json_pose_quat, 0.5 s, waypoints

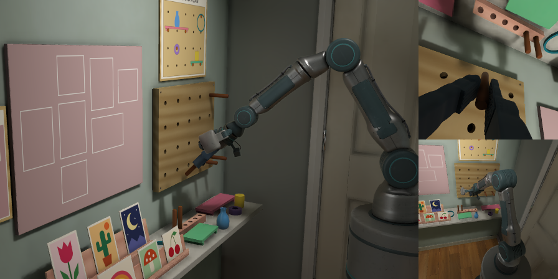R 650 300 248, 62 30 -72, -40 92 4, 14. Base. Camera -457 1544 665, 63 -75 -19, -76 -65 2
{"arm": {"position": [0.650, 0.300, 0.248], "rotation": [0.358, -0.182, 0.911, 0.095], "gripper": 0.014}, "base": [0.000, 0.000, 0.000]}

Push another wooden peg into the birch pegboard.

{"arm": {"position": [0.652, 0.246, 0.346], "rotation": [0.620, -0.117, 0.769, 0.099], "gripper": 0.000}}
